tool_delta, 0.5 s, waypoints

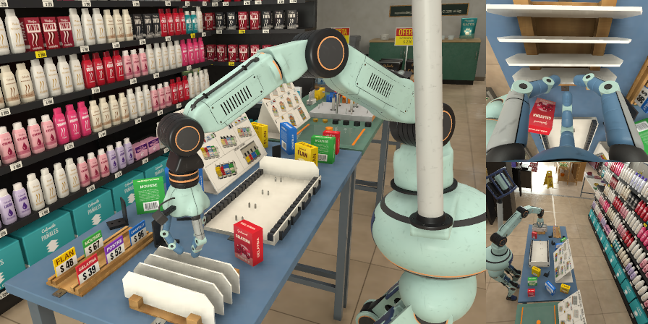R -129 469 752, -1 100 0, -57 -1 82, 25, tips 0 -21 146, 18 10 147, -18 11 146. Base. Camera 565, -1 35 94, 100 3 0

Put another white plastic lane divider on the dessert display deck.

R495499535500500498494t500504500i496498500m504497500
